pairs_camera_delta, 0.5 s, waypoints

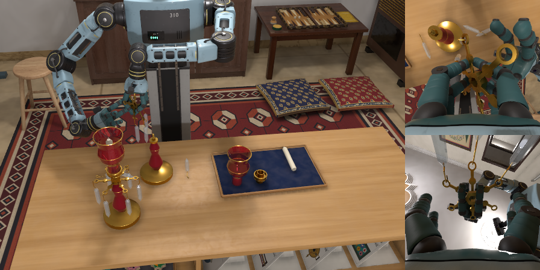R -293 -98 1512, 87 -34 -35, 18 -45 88, 112, tips 19 -75 125, 19 75 126, -19 75 126, -19 -75 126. L -255 -94 1503, -13 87 47, -99 -17 3, 0, tips 19 6 128, 19 -4 128, -19 -4 128, -19 6 129. Base. Camera 1118, 1 -78 -62

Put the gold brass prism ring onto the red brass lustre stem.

R: position x=+41 y=-18 z=-17 rotation rx=-0.6 ry=+0.3 rz=-0.4 index index_x=+0 index_y=+0 index_z=+0 middle middle_x=+0 middle_y=+0 middle_z=+0 ring ring_x=+0 ring_y=+0 ring_z=+0 | L: position x=+0 y=-1 z=+0 thumb thumb_x=+0 thumb_y=-13 thumb_z=-7 index index_x=+0 index_y=+20 index_z=-12 middle middle_x=+0 middle_y=+21 middle_z=-13 ring ring_x=+0 ring_y=-23 ring_z=-14 | base forward=+0 left=+0 turn_left=+0.0
